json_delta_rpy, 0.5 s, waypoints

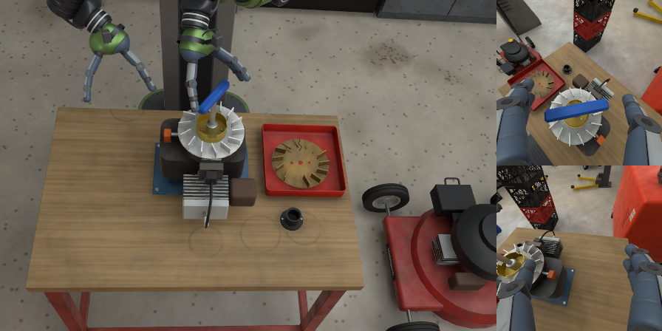R 474 -176 331, 79 22 -57, 27 -96 0, 126, tips 0 -75 145, 12 74 146, -12 74 146. L 490 54 367, 53 45 -72, 66 -76 1, 126, tips 0 75 146, 12 -73 147, -12 -75 146. Base. Camera 1284 -2 1319, -53 10 -84, 3 99 10

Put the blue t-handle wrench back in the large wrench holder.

{"right": {"position": {"x": 0.1, "y": -0.4, "z": -0.1}, "thumb": {"thumb_x": 0.0, "thumb_y": -0.3, "thumb_z": -0.1}, "index": {"index_x": 0.0, "index_y": -0.3, "index_z": 0.1}, "middle": {"middle_x": 0.0, "middle_y": 0.8, "middle_z": -0.5}}, "left": {"position": {"x": -11.7, "y": -13.1, "z": -29.6}, "rotation": {"roll": 0.0, "pitch": 1.2, "yaw": 12.8}, "thumb": {"thumb_x": 0.0, "thumb_y": 0.5, "thumb_z": -0.3}, "index": {"index_x": 0.0, "index_y": 0.2, "index_z": 0.1}, "middle": {"middle_x": 0.0, "middle_y": 0.7, "middle_z": 0.1}}, "base": {"forward": -0.1, "left": -0.1, "turn_left": 0.0}}
